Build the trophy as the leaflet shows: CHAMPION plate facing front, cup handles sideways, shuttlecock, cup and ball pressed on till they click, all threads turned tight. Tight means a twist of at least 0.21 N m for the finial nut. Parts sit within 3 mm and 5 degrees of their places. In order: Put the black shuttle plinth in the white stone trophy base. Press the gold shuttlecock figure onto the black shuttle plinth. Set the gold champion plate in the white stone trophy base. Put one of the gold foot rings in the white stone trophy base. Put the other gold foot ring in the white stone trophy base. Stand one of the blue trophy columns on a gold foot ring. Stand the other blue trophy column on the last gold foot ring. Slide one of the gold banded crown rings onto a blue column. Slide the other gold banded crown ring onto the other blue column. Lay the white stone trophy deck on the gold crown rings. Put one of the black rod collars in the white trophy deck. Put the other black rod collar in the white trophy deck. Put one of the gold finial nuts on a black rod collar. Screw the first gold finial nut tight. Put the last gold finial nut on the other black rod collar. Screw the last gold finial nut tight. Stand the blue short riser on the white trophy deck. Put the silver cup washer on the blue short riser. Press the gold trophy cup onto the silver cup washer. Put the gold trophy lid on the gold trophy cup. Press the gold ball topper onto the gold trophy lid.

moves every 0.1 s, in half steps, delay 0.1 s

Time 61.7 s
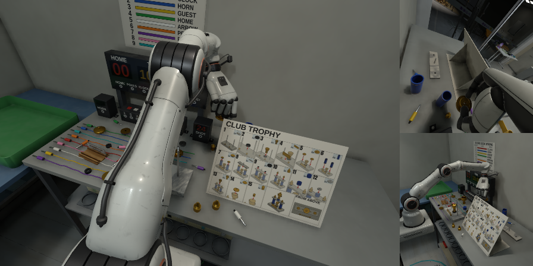C538 R532611420499600504553505415013t524541655i525587656m509564589r486561580l469559572e494536343

R432552465501488502500
R448576473499488503500
R464590480499486503500
R477596486501488502500
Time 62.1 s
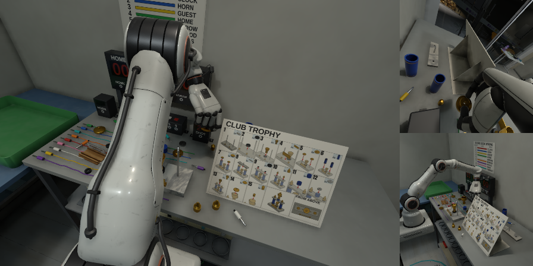C538 R518625414498600504561505421013t524541655i525587656m509564589r486561580l469559572e487526337

R485594489500488500500
R493586492500488500500
R499574496501490502500
R501556497501494502500
